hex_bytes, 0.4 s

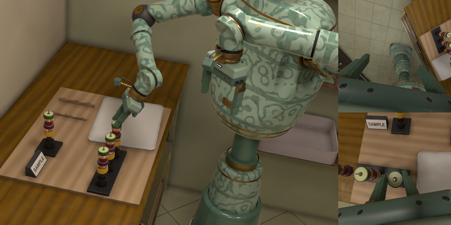R -66 1070 1576, -50 86 -9, -16 0 99, 34. L 216 694 1172, 0 100 0, -59 0 81, 110. Base. Camera 1254, 6 54 84, 99 -12 0

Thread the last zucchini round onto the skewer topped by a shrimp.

7E380282C7FF80E803C07800800800800800800000800800800
